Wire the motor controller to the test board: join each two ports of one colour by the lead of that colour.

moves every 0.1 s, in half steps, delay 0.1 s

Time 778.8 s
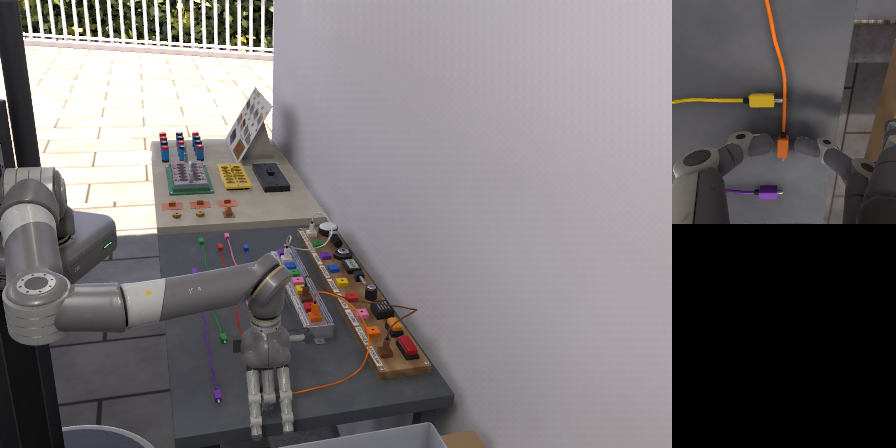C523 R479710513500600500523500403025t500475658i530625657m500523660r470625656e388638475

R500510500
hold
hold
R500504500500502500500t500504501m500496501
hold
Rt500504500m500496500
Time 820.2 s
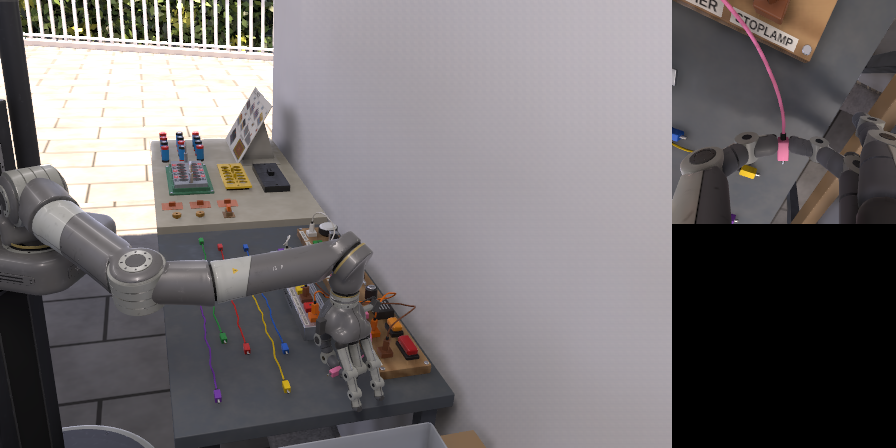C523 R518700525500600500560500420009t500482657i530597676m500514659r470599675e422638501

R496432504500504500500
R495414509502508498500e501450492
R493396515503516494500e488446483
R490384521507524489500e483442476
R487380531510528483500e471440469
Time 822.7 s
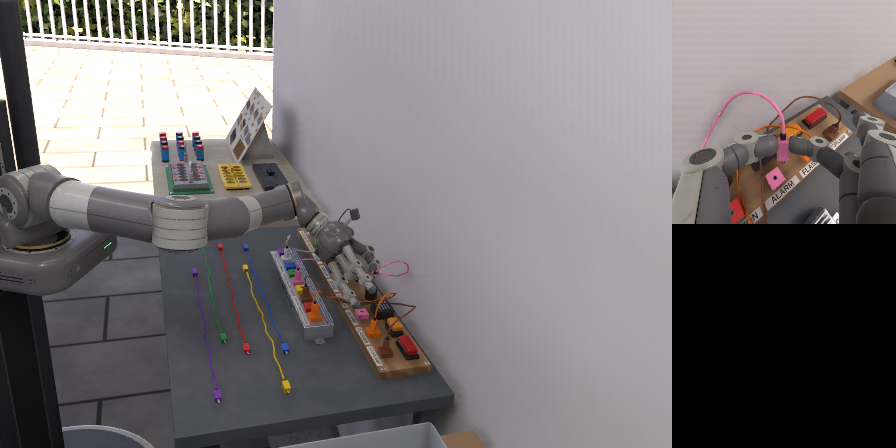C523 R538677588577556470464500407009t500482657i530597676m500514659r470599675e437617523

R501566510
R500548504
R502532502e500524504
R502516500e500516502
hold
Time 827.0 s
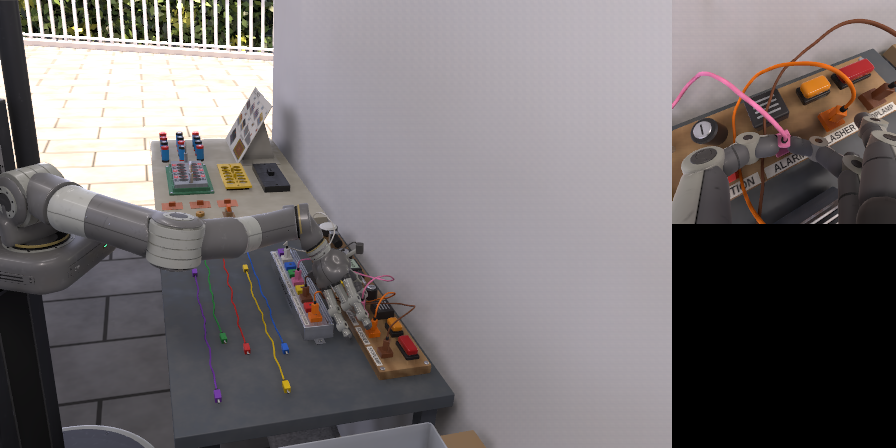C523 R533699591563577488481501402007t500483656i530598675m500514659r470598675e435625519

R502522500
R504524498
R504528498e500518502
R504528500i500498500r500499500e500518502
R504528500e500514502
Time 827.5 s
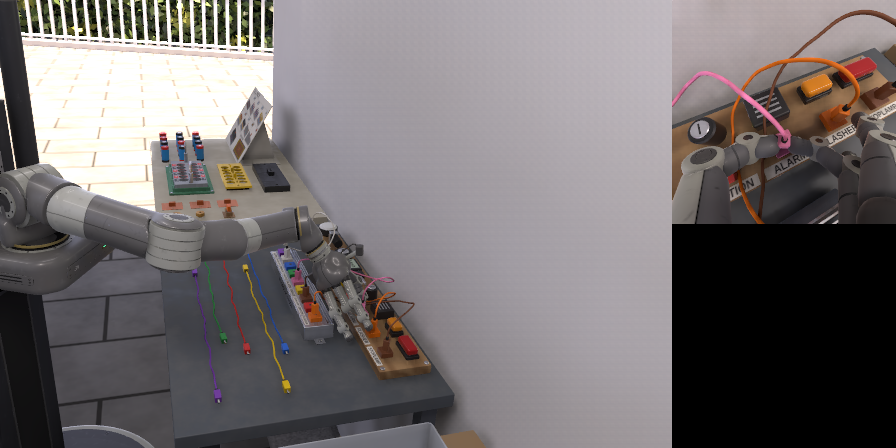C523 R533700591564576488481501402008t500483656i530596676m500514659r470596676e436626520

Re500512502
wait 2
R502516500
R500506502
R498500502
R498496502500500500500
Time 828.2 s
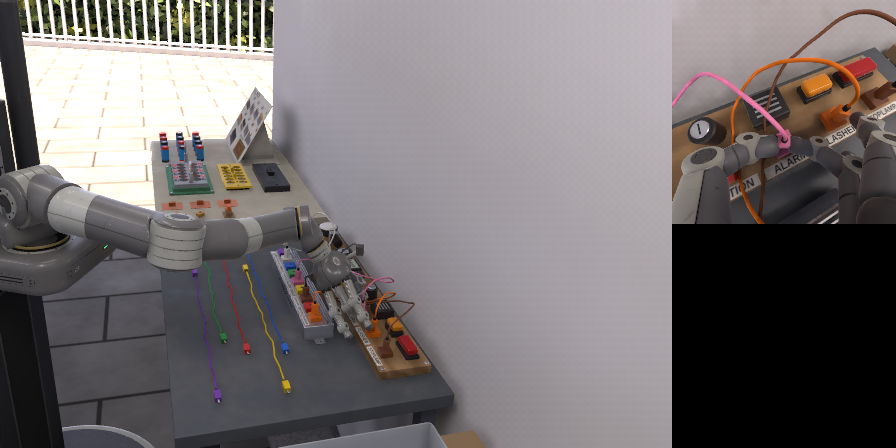C523 R533700591563577488481500402007t500483656i530594676m500514659r470594676e436626520

hold
hold
Rt500518489i500503499m500469478r500503499
Rt500508495i500515493m500483489r500513494
Rt500496500i500519490m500501498r500522487
Rt500491502i500522487m500508500r500521486
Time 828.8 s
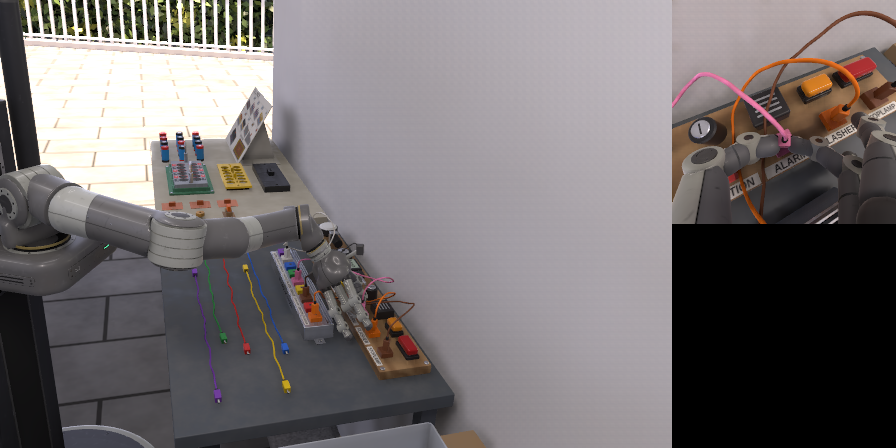C523 R533700591563577488481500402007t500484656i530598674m500514660r470598675e436625520

Rt500491502i500516489m500509501r500516489
Rt500492501i500513490m500509501r500510492
R502500496t500497500m500504500r500507495
Rm500501500e498510496
R500500498t500501500m500499500
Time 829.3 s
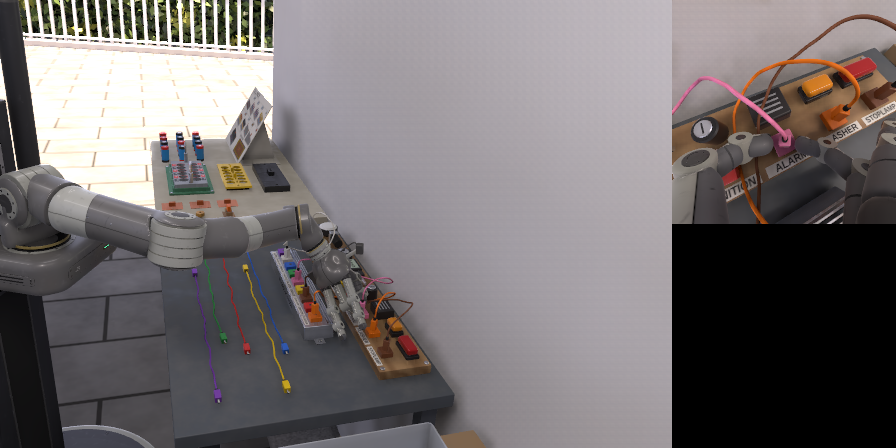C523 R533699592563577488481500402026t500474658i530624658m500524660r470622659e436625520

hold
R498492502m500499500
R494474505
R492458521
R490448545
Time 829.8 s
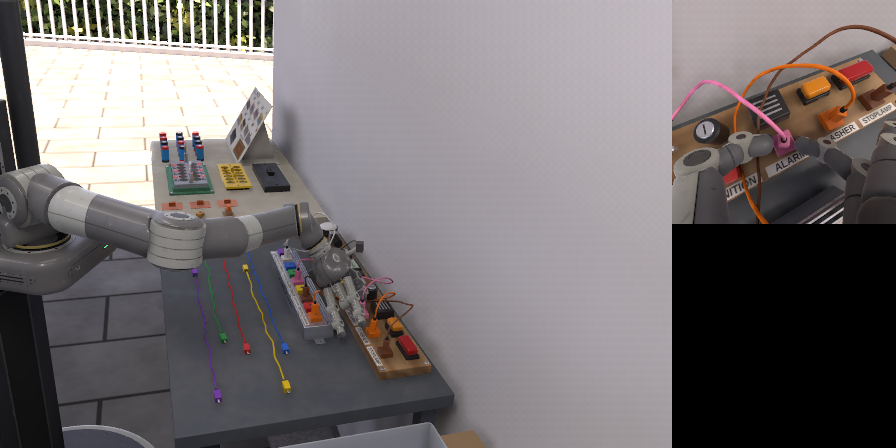C523 R533697592563577488481501402024t500475658i530624658m500523660r470625657e436624519

R486438564e518466542
R477420573500500504500e517454547
R461410568501504512500e513442547
R444408562504510520500
R430420563507518525500
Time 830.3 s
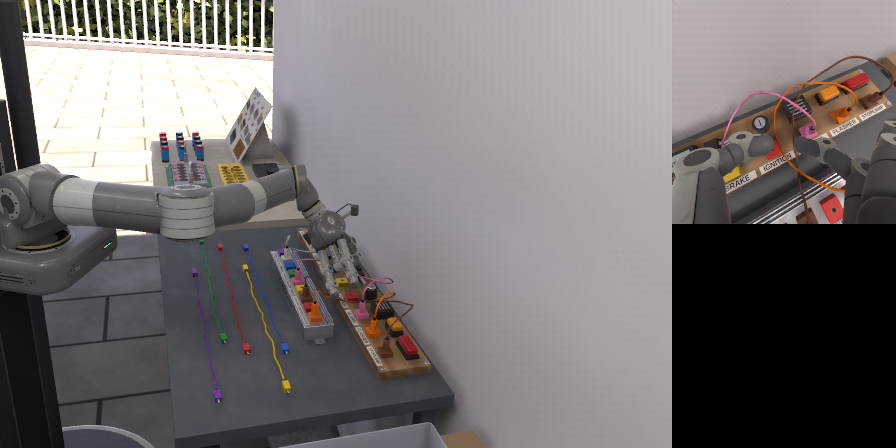C523 R527677608560579488480501402024t500475658i530624658m500523660r470625657e439612530

R417438571507526529500e503424572
R407456576509530531500e502436576
R403474576511532531500e499450572
R403486576513534529500e497458567
R401494578515534529500e496468559
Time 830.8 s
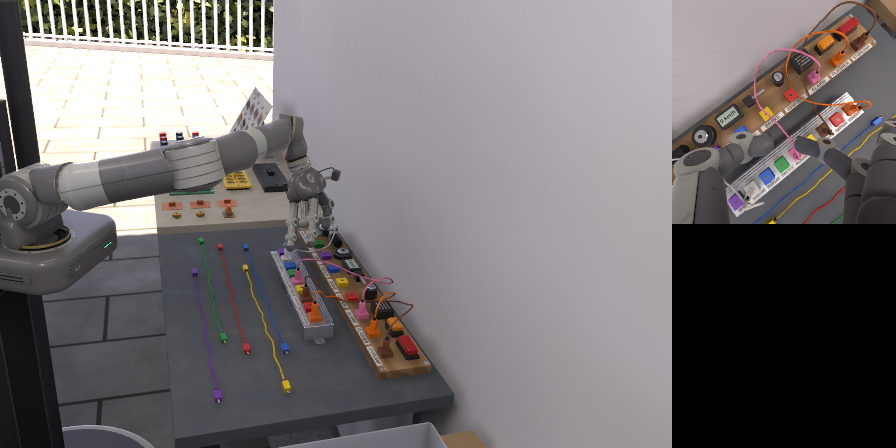C523 R502662628535593485457501410024t500475658i530624658m500523660r470625657e440593547

R401502576517534528500e497480549
R401508574519534526500e500490540
R403512574519534524500e501496530
R403518576518534520500e501500526
R403524576516534515500e499498530
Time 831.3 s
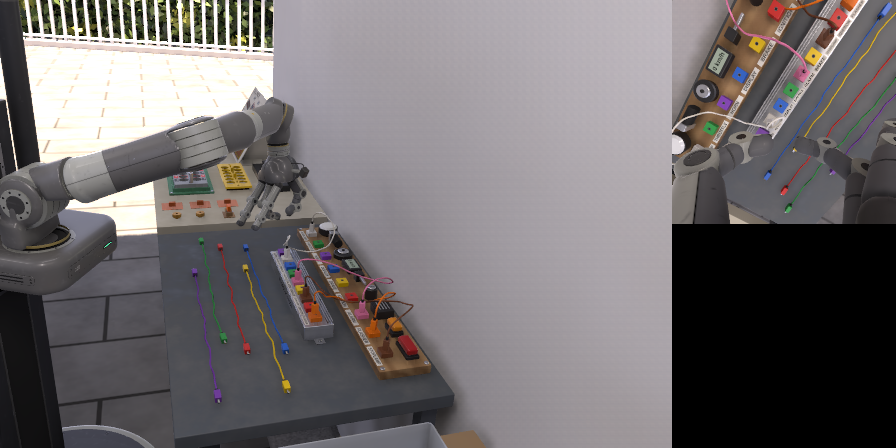C523 R474663649508599493430501429024t500475658i530624658m500523660r470625657e439587560

R401530576509534509500e496494543
R403536574504534504500e494492557
R405544574502534502500e490494565
R409552571502530502500e491500569
R414562567502526500500e491510571
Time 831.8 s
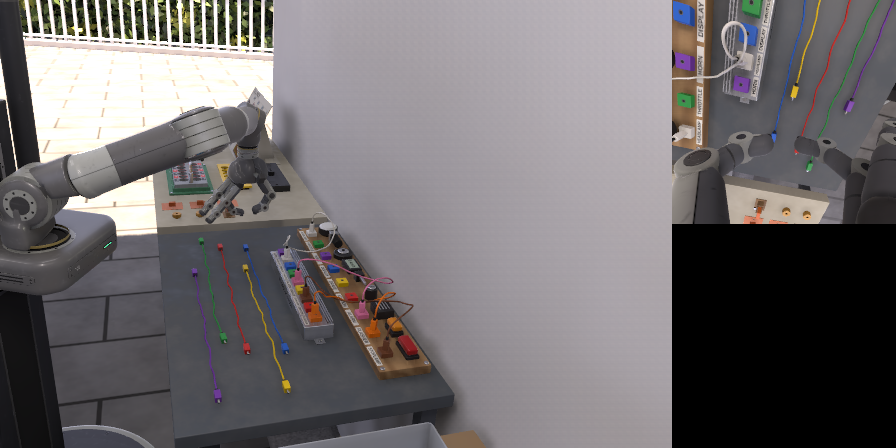C523 R447672671500600500410500456024t500475658i530624658m500523660r470625657e437585574

R423570558500520500500e493522567
R437572549500512500500e496534561
R453568537
R470558523
R483544512
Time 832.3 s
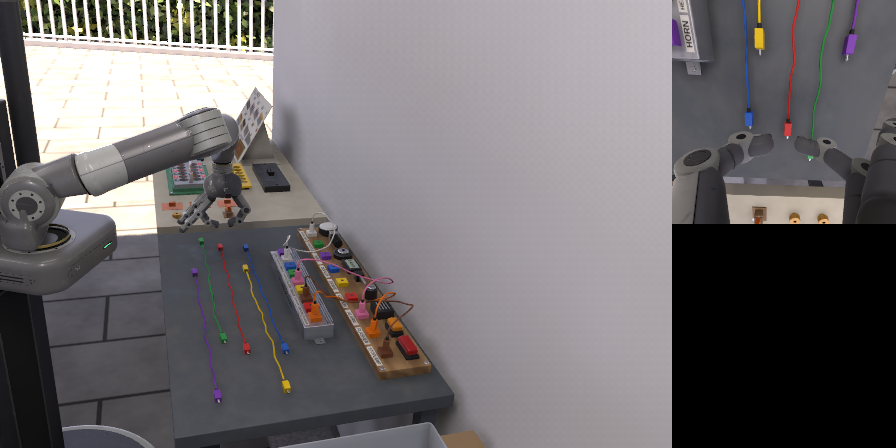C523 R428691686501600499404500471024t500475658i530624658m500523660r470625657e435592593

R492536505
R496524502
hold
hold
hold
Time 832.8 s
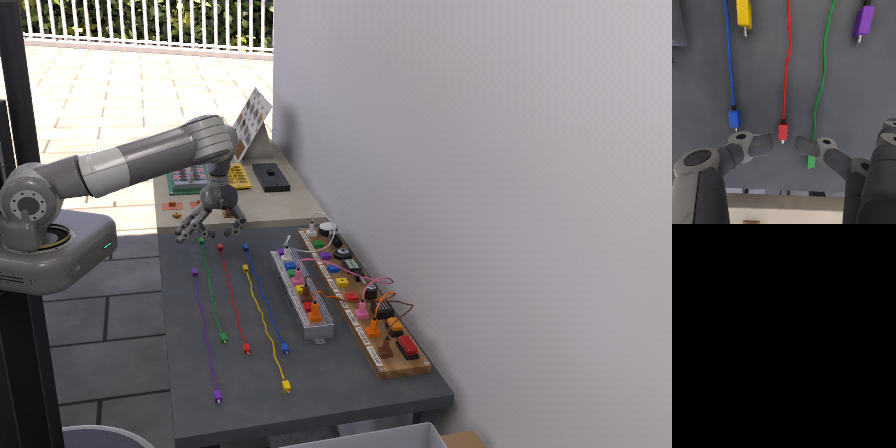C523 R425699688500600500404500471024t500475658i530624658m500523660r470625657e435596596

hold
hold
R502500498
R502500496
hold
hold
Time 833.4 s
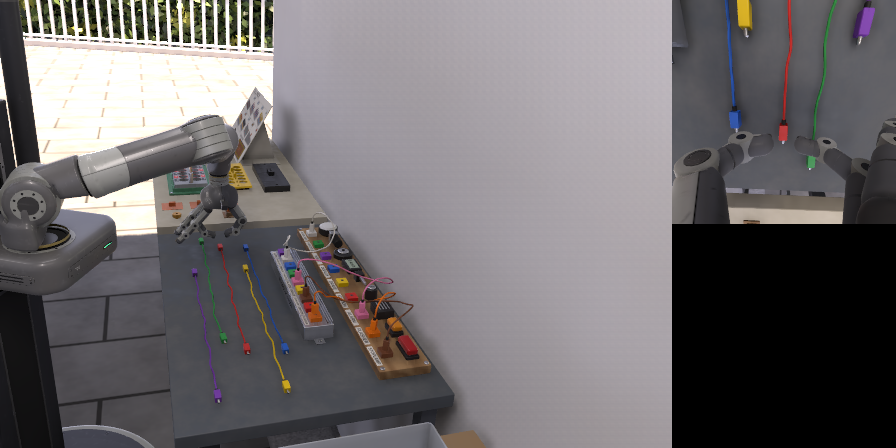C523 R425699688500600500404500471024t500475658i530624658m500523660r470625657e436596595

hold
R500512500
R500526500502498502500e508524499
R500538500502496502500e510532499
R500542500e506530503
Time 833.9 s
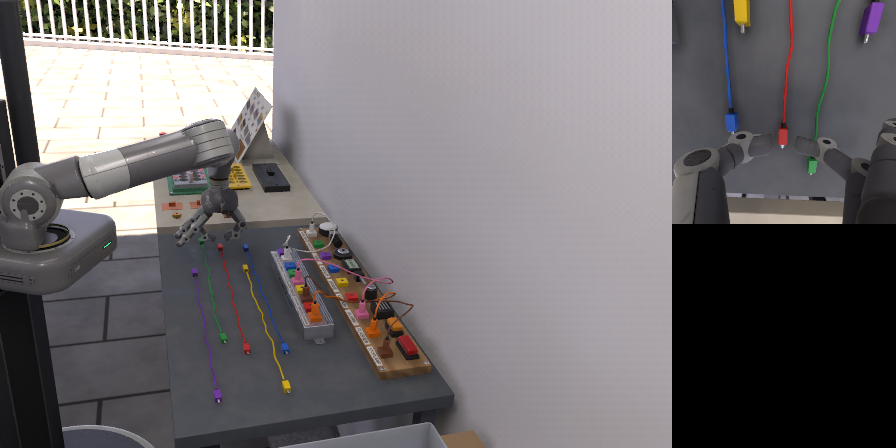C523 R425703688500600501405500470024t500475658i530624658m500523660r470625657e436598595

R498534500e503522506
R498522500e502516504
R500516500
R498514500500498500500
R500508500
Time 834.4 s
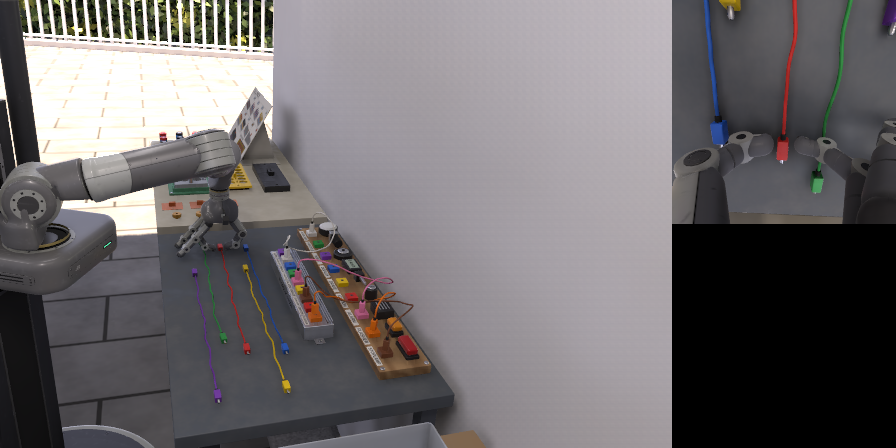C523 R425711688499600501405500469024t500475658i530624658m500523660r470625657e437604596

R500502500
hold
Rt500500501m500500501
Rt500503501m500496501
Rt500504501
R500504500t500504500m500495500
Rt500504500m500495500
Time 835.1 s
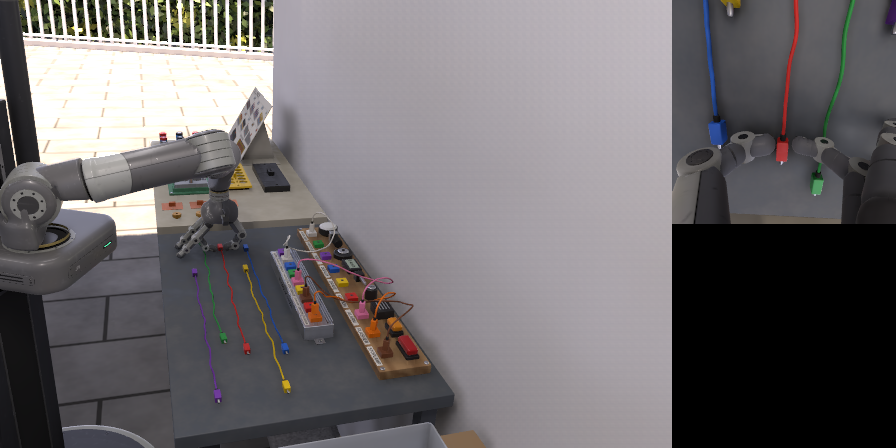C523 R425711688500600501405500468018t500478658i530624658m500519660r470625657e437604597

Rm500495500
Rt500503500m500496500
Rt500500501m500499500
Rt500500499i500500499m500498499r500499501
Rt500501499i500497503m500495498r500496504
Rt500503498i500493506m500493497r500493506
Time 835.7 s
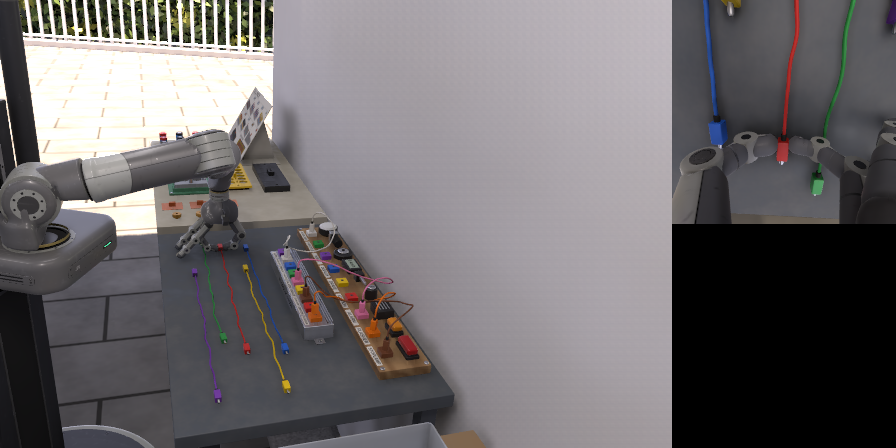C523 R425711688500600501405500468011t500481657i530624658m500515660r470625657e437604597

Ri500491507m500494497r500491507
Rt500504499i500490507m500494498r500490508
Ri500491507r500490507
Rt500504499i500492506r500492506
R506502499t500505499i500492506m500493497r500492506
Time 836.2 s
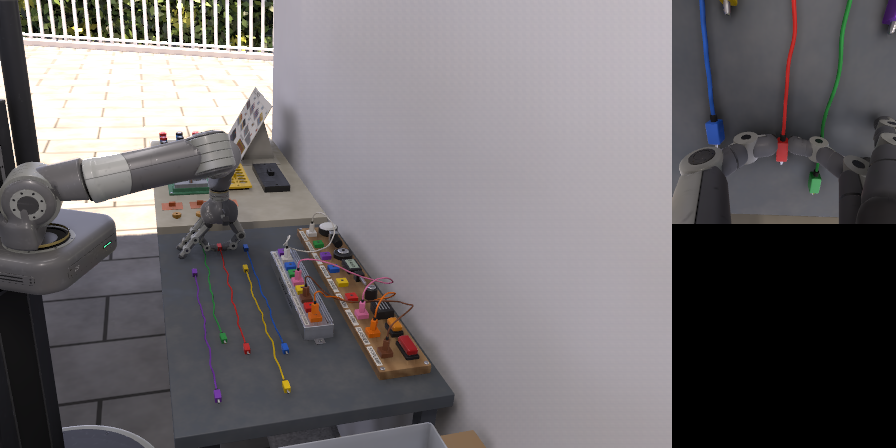C523 R425711688498600500405498468010t500481657i530617663m500514659r470616664e437605597

R504496500
R504490500
R502486500t500504498i500492505m500492496r500494504
R502480500i500493505
R500470500i500494504
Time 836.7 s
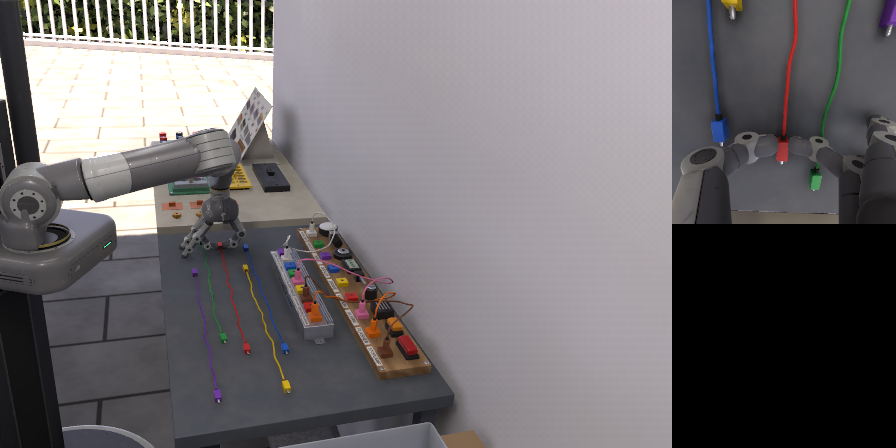C523 R425709688499600500405499468009t500482658i530610669m500514660r470610669e437603596

R500462500i500495503r500498501
R500464500i500499500r500496502e497482494
R498474500i500500499e498490498
R500488500i500498501r500496502e498494500
Ri500495502r500495502e500498500
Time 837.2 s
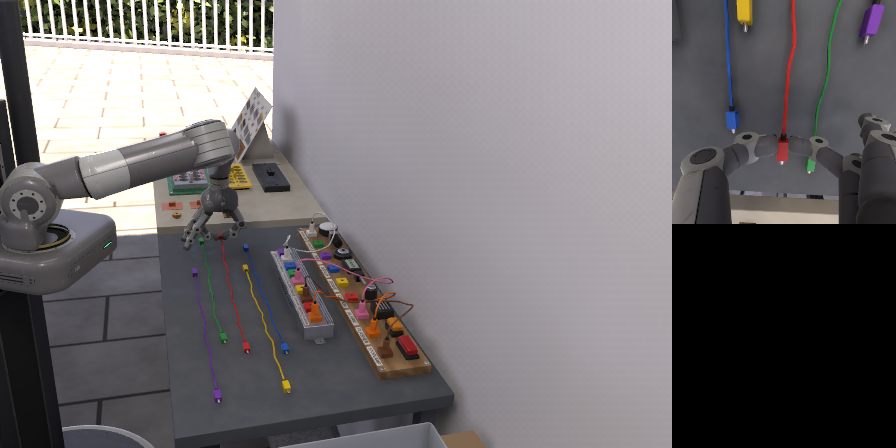C523 R425701688500600501405500468009t500482657i530604672m500514660r470604672e436598595

Ri500494503r500495502
Rr500495502
R500496498i500495502r500495502
R500480496
R503462490
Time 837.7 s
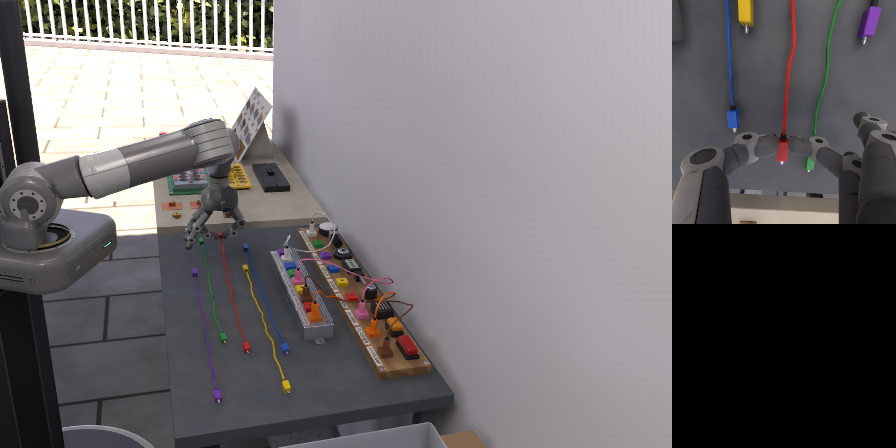C523 R425700688500600501405500468009t500482657i530598675m500514660r470597675e436597595

R509448471496500498500e497464474
R519438448492500497500e496454460
R530440423485496495500e493446454
R539446406479494494500e489444455
R544456397473494491500e486448461
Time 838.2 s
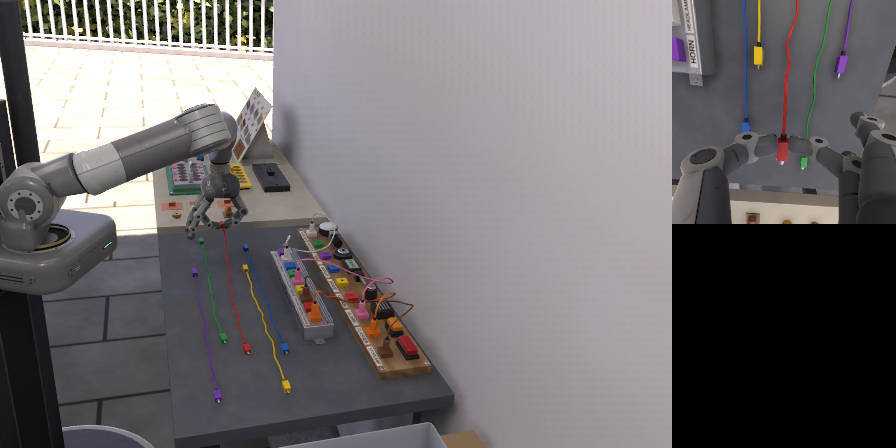C523 R429686676502600495406500467009t500482657i530595676m500514660r470595676e435586586

R546466393471494489500e483452468
R549474391471494489500e483458470
R553478390471494489500e485464469
R557482390471494489500e485468471
R561486389471494489500e487472473
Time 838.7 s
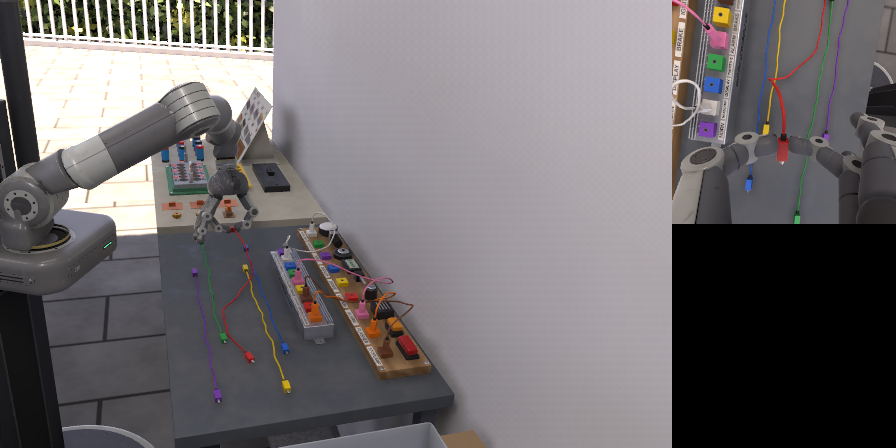C523 R443676646513595472408501461009t500482657i530595676m500514660r470595676e431574575

R563490391471494487500e490478477
R566492393471492487500e492484479
R568496397471494487500e496492478
R572498398470494485500e500498480
R577500402472494485500e504506481
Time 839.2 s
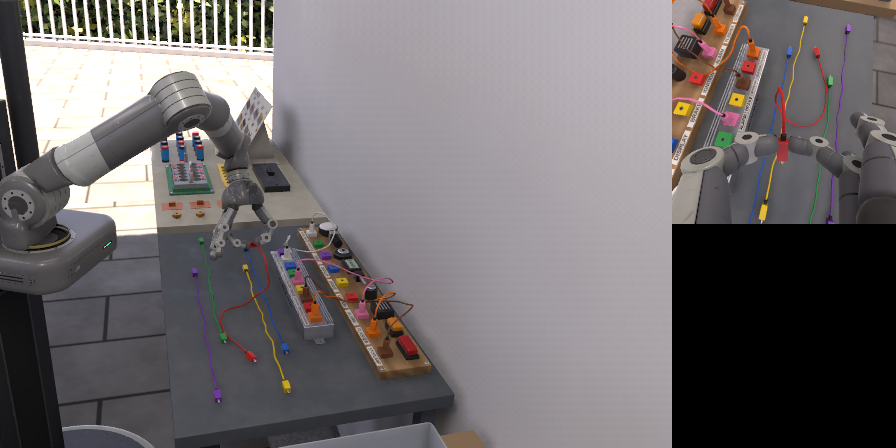C523 R461673616526582449411500455009t500482657i530595676m500514660r470595676e429568566

R583504407472492485500e508514483
R594510416472492485500e517526490
R599516428474494484500e524538496
R599526444481494488500e528550497
R592536457485494489500e530558497
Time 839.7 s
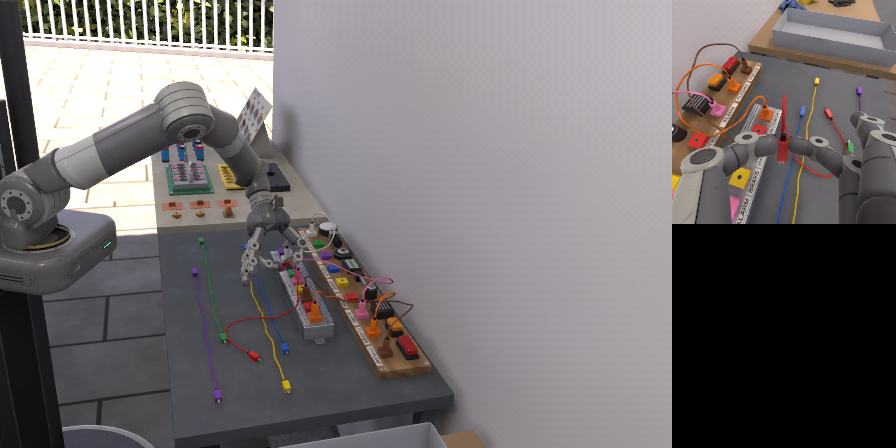C523 R485675592539563433414500449009t500482657i530595676m500514660r470595676e432574562

R571542471e528556499
R549546485496498496500e522550500
R527540493e516540500
R512532497
R504516498
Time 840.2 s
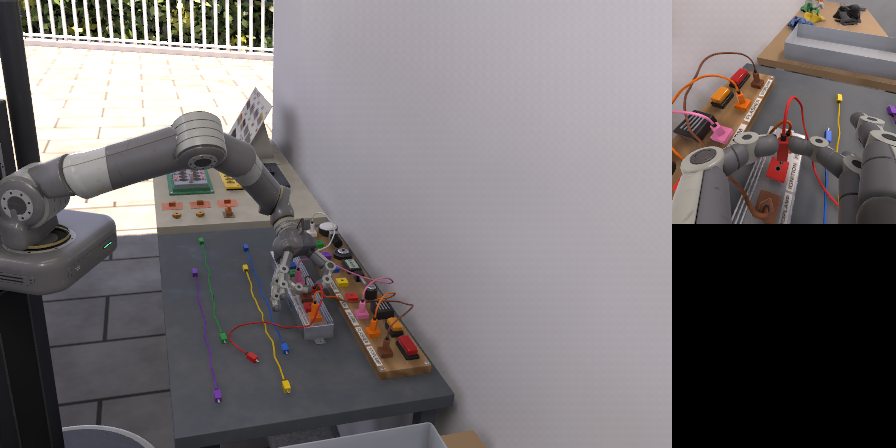C523 R502686584543556429415499448009t500482657i530595676m500514660r470595676e439588562

hold
hold
hold
hold
R500500502
hold
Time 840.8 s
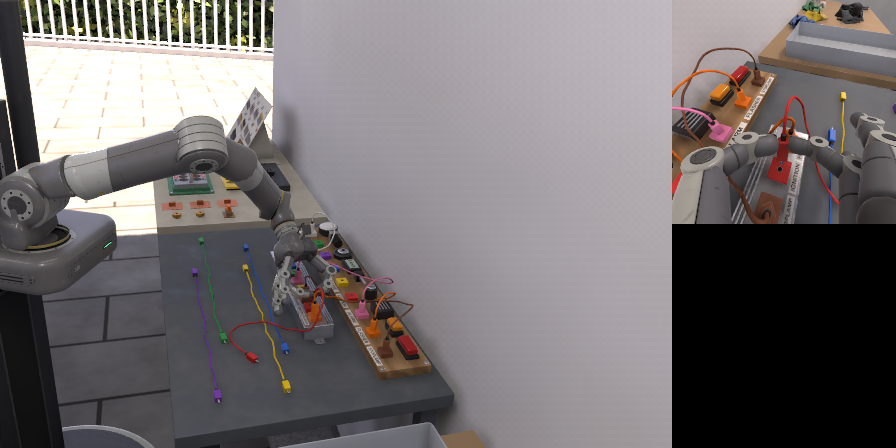C523 R503688584544556429415500447009t500482657i530595676m500514660r470595676e440589562

R500502502
hold
hold
hold
R498508502t500503499
R498518504502498500500m500493497
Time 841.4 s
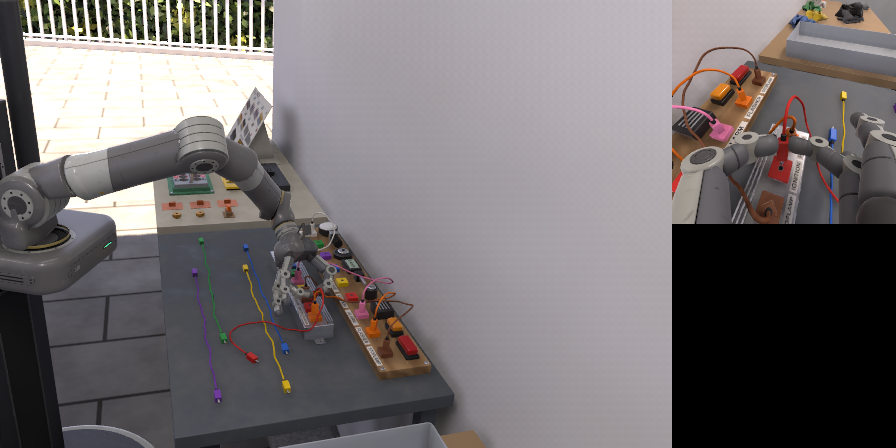C523 R503688585544556429415500447009t500482657i530595676m500514660r470595676e440589562

R500520504t500502499m500494497
R498516502t500503499i500502499m500494498r500502499
R498512502i500503499m500495498r500503499
R498508502t500503499i500505498r500505498
R496504504i500505498r500505498
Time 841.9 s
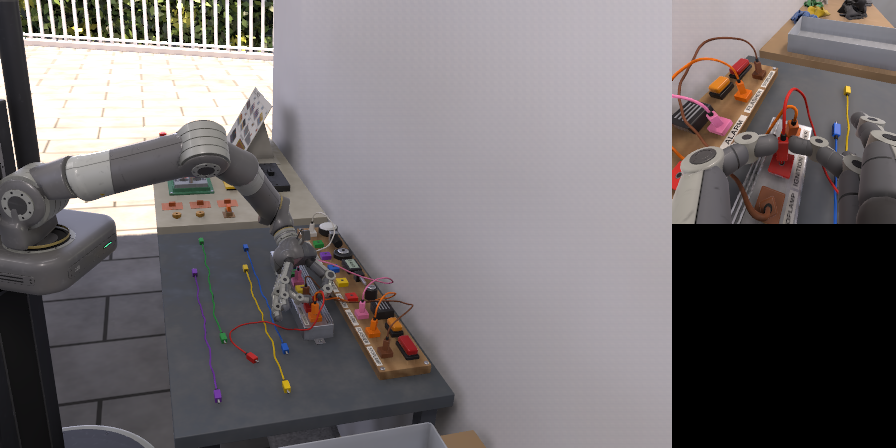C523 R502692585544556430415500447009t500481658i530596676m500514660r470596675e441592563

R495502509i500504498r500504498
R493500513i500503498r500503498
R491500513i500503498r500503498e501504506
R491500511
R493502511i500502499r500502499
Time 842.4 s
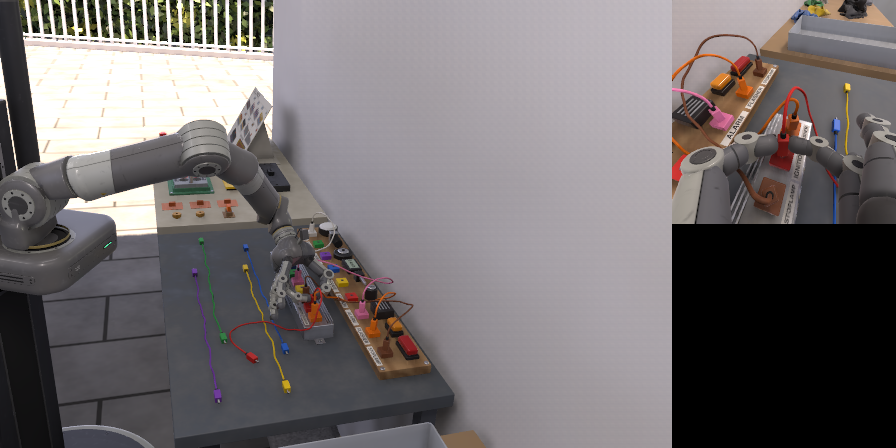C523 R501693588544556430415500447010t500481658i530602673m500514660r470602673e441592564

R495504511i500502499
R495504509
R498504502
R502502496
hold
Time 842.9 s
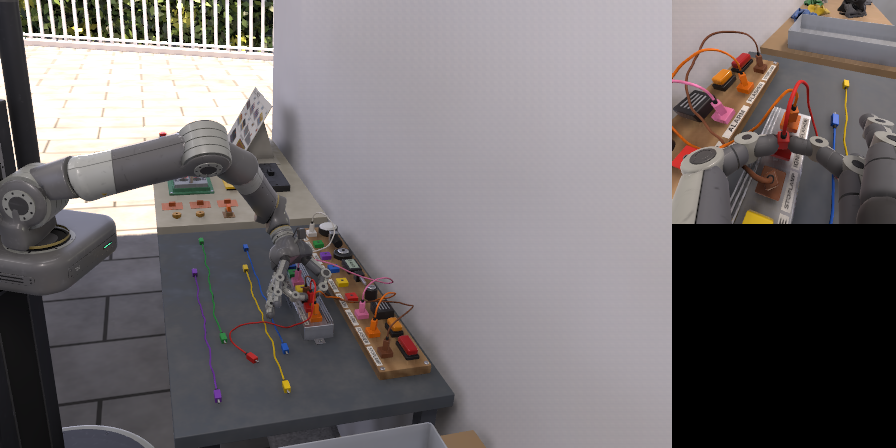C523 R500693590544556430415500447010t500481658i530604672m500514660r470604672e441593566

hold
hold
hold
hold
hold
